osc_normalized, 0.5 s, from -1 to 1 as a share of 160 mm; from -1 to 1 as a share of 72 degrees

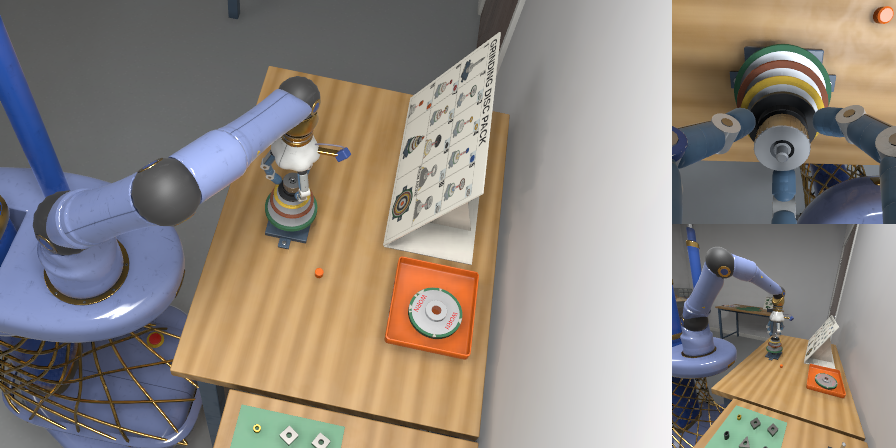R 413 237 153, 0 0 -100, -47 -88 0, 46, tips 0 -31 147, 27 15 147, -27 16 147. Base. Camera 559 -595 1402, -3 52 -86, 98 19 8

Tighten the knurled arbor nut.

[0.002, 0.001, 0.002, 0.000, -0.001, -0.027, 0.71, 0.000, 0.051, 0.000, -0.052, -0.030, 0.000, 0.032, -0.017, 0.000, 0.000, 0.000, 0.000]
